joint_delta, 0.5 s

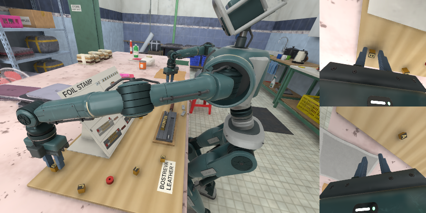R joints 101 60 -107 109 -87 81 -106, 436 -286 101, 1 0 -100, 46 89 0, 32. L joints 90 54 -115 40 -71 74 -92, 516 579 37, 0 1 -100, -96 -27 0, 32. Torso joints 301. Base. Camera 57 746 480, 35 -80 -48, -90 -43 6

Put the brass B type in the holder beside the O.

L498499501499501498500477 B500500500
